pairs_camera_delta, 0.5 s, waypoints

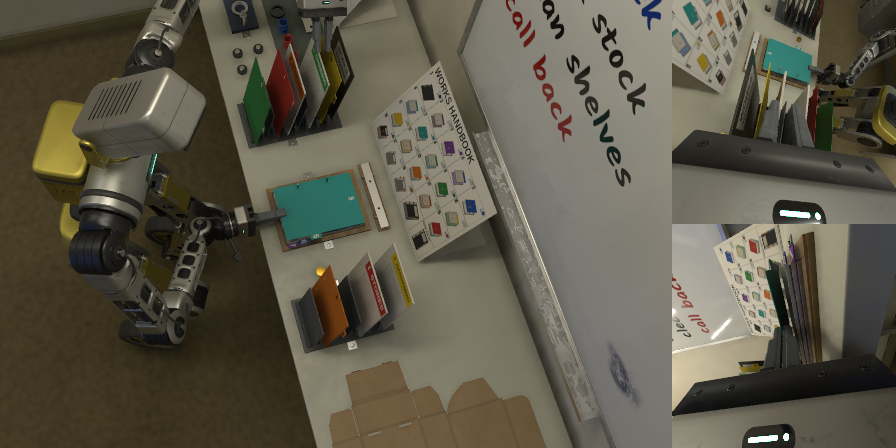R -142 -26 2001, 96 -22 20, -11 36 93, 0. L -33 -433 1887, 0 92 39, -93 15 -34, 15. Base. Camera 1916, 6 -34 -94

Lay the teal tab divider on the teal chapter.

R: position x=+0 y=+0 z=+0 rotation rx=+0.0 ry=+0.1 rz=+0.0 | L: position x=-13 y=-40 z=+25 rotation rx=+0.1 ry=+0.1 rz=-0.1 | base forward=+0 left=+0 turn_left=+0.0
